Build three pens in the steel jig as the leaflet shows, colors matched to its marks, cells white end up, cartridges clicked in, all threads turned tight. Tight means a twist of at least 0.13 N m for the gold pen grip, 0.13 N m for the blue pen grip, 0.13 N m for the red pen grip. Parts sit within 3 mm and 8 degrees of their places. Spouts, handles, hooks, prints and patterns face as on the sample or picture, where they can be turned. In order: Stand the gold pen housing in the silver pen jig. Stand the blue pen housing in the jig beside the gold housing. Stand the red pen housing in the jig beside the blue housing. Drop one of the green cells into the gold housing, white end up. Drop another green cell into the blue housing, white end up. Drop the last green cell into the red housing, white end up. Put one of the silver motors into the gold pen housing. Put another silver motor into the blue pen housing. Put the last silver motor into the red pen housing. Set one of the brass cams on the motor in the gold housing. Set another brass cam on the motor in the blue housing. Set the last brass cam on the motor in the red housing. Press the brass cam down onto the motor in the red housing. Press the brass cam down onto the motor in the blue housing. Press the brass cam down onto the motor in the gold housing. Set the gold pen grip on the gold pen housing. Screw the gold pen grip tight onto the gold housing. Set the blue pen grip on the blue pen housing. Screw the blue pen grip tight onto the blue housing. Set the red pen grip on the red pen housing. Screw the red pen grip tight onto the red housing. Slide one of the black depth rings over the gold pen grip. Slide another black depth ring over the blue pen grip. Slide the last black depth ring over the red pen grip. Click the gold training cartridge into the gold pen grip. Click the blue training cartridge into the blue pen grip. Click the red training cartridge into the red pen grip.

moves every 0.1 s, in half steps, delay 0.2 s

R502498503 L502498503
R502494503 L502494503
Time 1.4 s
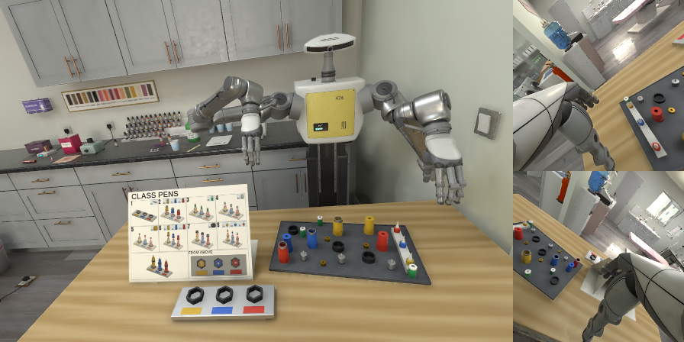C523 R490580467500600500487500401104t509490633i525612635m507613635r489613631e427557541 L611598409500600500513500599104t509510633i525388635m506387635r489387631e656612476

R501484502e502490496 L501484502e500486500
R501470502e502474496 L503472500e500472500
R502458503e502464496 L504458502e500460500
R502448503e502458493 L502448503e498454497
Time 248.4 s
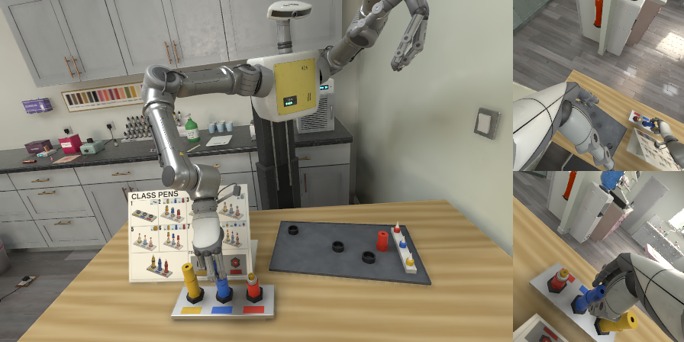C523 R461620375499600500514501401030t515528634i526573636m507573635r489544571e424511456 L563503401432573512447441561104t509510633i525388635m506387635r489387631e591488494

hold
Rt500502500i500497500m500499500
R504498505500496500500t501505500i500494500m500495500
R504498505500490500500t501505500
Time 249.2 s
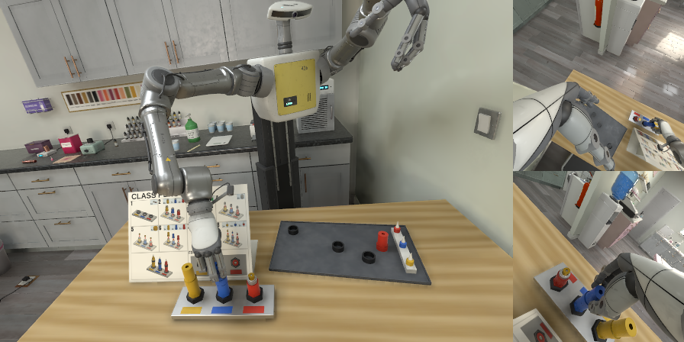C523 R461620374500600500521500402023t515530635i526568636m507569636r489544571e423513457 L563502401433573512447441562104t509510633i525388635m506387635r489387631e591488494

Rt502519495i499491497m500495497r500500497
Rt502518495
R503498508500506500500t501516496m500494498r500500497
R503498508500516500500t501516496i498491498m499493498r500500497
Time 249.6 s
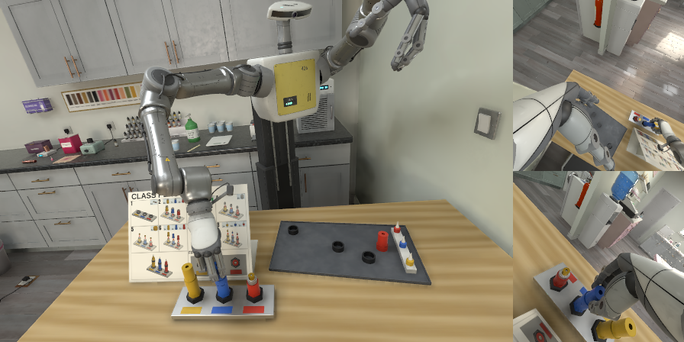C523 R461620374500600500520500402020t515531634i526567636m507568635r489544569e423513457 L563502401433573512447441562104t509510633i525388635m506387635r489387631e591488494

R505498506501534502500t501517495i498490497r500500497
R504498505501548502500t501518495m499493497r500500497e516510485
R501498502500554503500t501519494i498488496m500492496r500501497
R498498504498562501500t502522493i498487496m500491496r500501497
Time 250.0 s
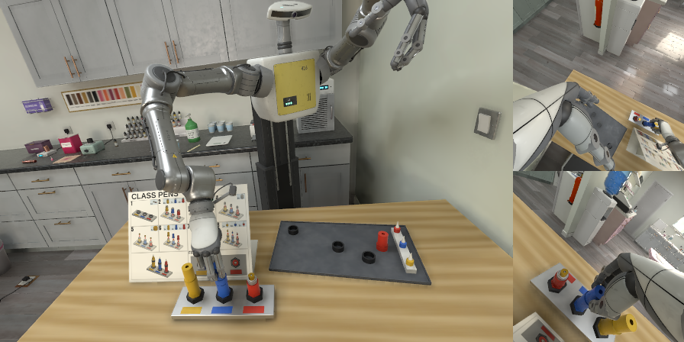C523 R461620374501600501504501400020t515532634i526568636m506568635r489544565e426511455 L563502402433573512447441562104t509510633i525388635m506387635r489387631e592488494

R502496503498580501500t502522493r500501497
R502498503500594503500t501522493i498488496r500501498
R501498502501602502500t501522493
R502498503501602502500t501522493r500501499
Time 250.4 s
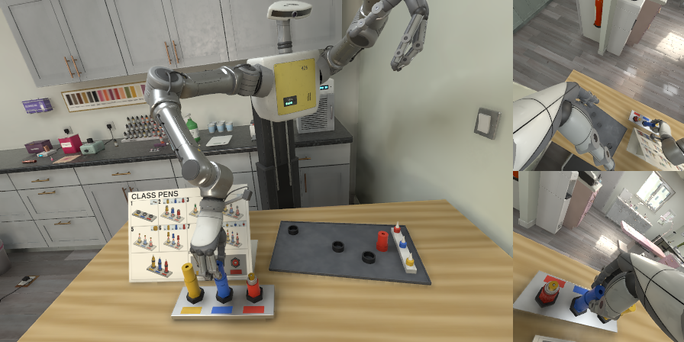C523 R461620374501600500454500411020t515532634i526567636m507567635r489545562e431515450 L562502402433573512447441562104t509510633i525388635m506387635r489387631e592488494

R502498503501602502500t501522493r500501499
R501498504501604502500t501522493
R502498506501602502500t501522493
R502498506501602502500t501522493
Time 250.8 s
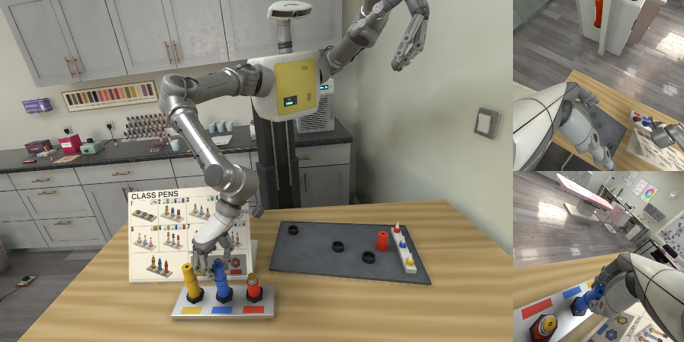C523 R461620374501600499406500465020t515532634i526567636m507567635r489546560e444522443 L563502401433573512447441562104t509510633i525388635m506387635r489387631e592488494

R502500506501602502500t501522493
R502498506500586500500t501522493
R503498508500548500500t501522493
Rt501522493
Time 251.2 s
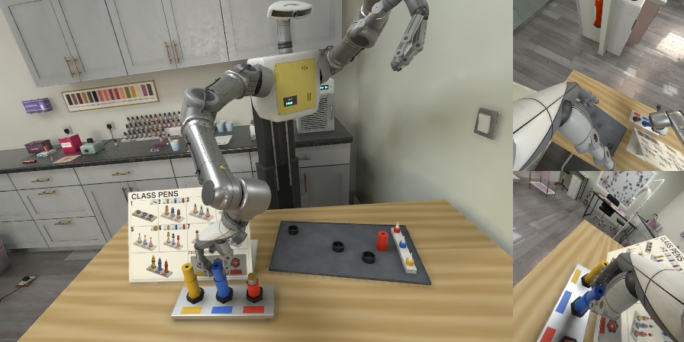C523 R461620374500600500407500537020t515532634i526567636m507567635r489547560e460533438 L563502401433573512447441562104t509510633i525388635m506387635r489387631e592488494

Rt501522493
Rt501522493
Rt500522493m500492497
R501498504t500522493
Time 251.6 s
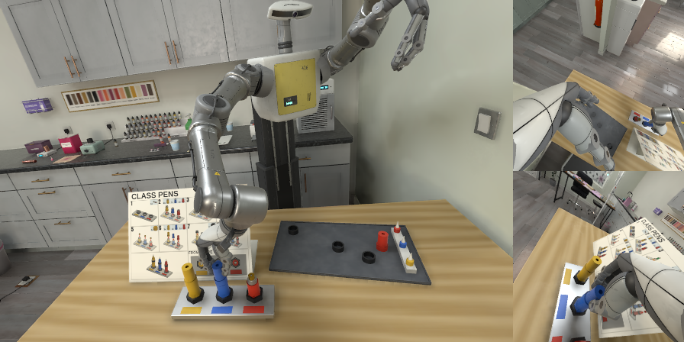C523 R461620374500600500413500549020t515532634i526567636m507567635r489547560e462534438 L563502402433573512447441562104t509510633i525388635m506387635r489387631e592488494

Rt500522493
R501500504t500522493
Rt500522493
Rt500522493
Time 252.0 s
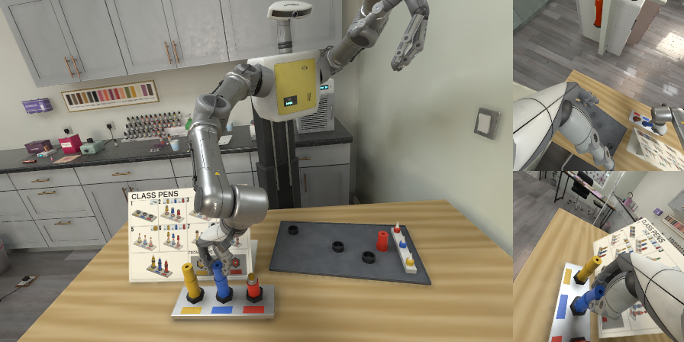C523 R461620374500600500413500549020t515532634i526567636m507567635r489547560e462534438 L563502402433573512447441562104t509510633i525388635m506387635r489387631e592488494

Rt500522493
Rt500518494i499490497m500493497
R501500504500502500500t500508498i499496499m500497499
R501500504500506500500t500499500i499500500m499500500
Ri500501500m500501500
Ri500501500m500501500
